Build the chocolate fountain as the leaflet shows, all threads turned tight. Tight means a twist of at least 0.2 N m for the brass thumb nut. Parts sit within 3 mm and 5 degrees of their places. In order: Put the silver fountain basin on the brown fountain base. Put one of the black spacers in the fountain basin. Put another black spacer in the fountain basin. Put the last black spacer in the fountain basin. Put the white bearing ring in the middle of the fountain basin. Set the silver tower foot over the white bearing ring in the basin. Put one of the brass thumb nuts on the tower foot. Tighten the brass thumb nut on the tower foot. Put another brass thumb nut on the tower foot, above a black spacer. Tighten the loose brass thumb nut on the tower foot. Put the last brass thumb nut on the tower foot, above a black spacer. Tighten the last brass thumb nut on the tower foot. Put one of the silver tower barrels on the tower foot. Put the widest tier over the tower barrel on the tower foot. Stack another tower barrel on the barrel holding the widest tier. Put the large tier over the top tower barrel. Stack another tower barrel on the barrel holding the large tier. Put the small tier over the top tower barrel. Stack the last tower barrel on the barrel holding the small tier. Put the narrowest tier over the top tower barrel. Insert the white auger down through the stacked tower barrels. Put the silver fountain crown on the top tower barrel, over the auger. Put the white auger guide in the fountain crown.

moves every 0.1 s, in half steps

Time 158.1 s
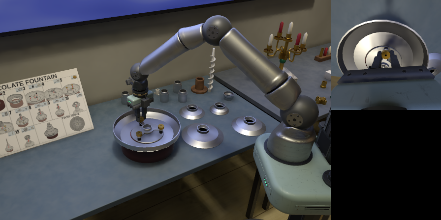C533 R474694525499600500580501559023e543583497

R500502498500604500500
R500502498500604500500
R500502498500606500500e485502473
R500502498500604500500
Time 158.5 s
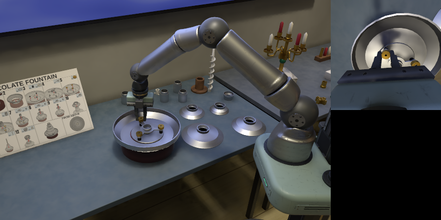C533 R474694525499600501600501493023e539583490

R500502498500604500500
R498502498500606500500
R498502498500604500500
R498502498500604500500
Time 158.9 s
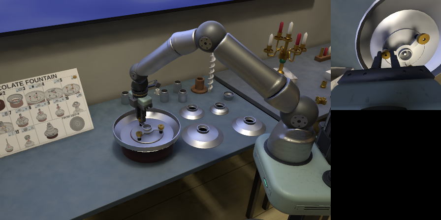C533 R474694525500600501555501417023e535584483

R500500500500604500500
R500500500500604500500
R498500500500604500500e486508477
R500502498500606500500
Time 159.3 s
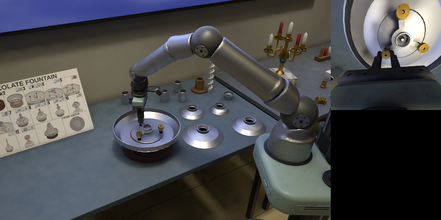C533 R474694525501600500479501402023e532586477

R500502500500598500500e476522455
R498500500500560500500
hold
hold
